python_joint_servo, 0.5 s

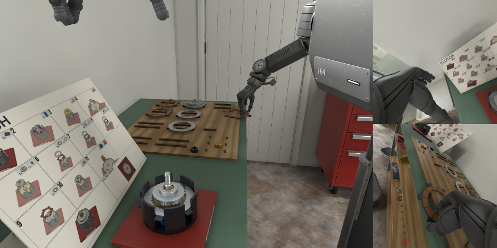R joints 96 133 -128 99 122 -44 -82, 160 -546 16, -3 -1 -100, 91 42 -3, 12, tips 13 22 104, 13 56 105, 5 37 55, -8 33 50, -18 33 45. L joints 144 48 -124 101 98 -67 49, 538 222 420, 0 0 -100, -100 0 0, 81, tips 13 10 103, 18 -89 104, 3 -90 105, -11 -90 102, -24 -88 86. Torso joints 792. Base. Camera 477 526 410, -4 -92 -38, -100 5 -3
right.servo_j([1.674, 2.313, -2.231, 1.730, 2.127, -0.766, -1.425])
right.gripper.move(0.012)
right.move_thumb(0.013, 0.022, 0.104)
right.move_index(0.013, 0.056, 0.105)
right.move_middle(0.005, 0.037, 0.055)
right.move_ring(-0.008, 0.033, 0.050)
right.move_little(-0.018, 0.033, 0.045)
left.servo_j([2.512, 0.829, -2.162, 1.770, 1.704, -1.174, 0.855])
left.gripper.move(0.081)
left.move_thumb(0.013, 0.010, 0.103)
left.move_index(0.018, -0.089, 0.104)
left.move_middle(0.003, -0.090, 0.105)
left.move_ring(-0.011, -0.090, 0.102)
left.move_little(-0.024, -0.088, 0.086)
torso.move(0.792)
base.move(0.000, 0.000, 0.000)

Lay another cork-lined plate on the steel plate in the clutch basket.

right.servo_j([1.631, 2.290, -2.155, 1.755, 2.126, -0.782, -1.363])
right.gripper.move(0.000)
right.move_thumb(0.015, 0.044, 0.096)
right.move_index(0.016, 0.035, 0.097)
right.move_middle(0.005, 0.038, 0.052)
right.move_ring(-0.008, 0.034, 0.049)
right.move_little(-0.018, 0.034, 0.043)
